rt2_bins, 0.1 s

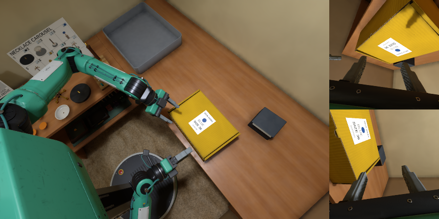R 450 -91 1027, 96 -4 -28, 28 -2 96, 70. L 511 83 1028, 32 -59 -74, 88 47 0, 70. Base. Camera 427 -161 1724, 9 38 -92, 79 -59 -16

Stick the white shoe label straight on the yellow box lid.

1 128 128 128 128 128 128 93 128 128 128 128 128 128 93 128 128 128
